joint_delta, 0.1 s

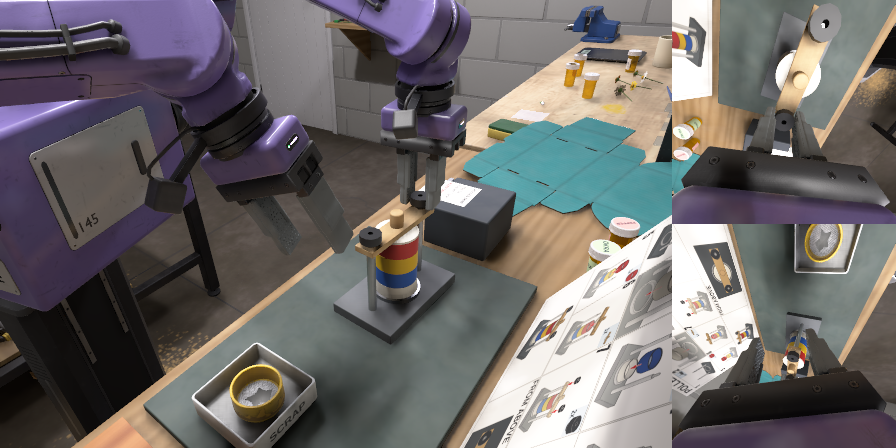R joints 145 36 57 108 99 73 136, 504 -89 202, 36 19 -91, -93 14 -33, 60. L joints 145 -7 15 72 22 -86 122, 571 108 155, 0 0 -100, -98 19 0, 26. Torso joints 681. Base. Camera 685 -425 457, -35 77 -54, 92 38 -6

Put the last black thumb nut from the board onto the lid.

R499499500499500500499500 L492513519498473496413492 B500500500
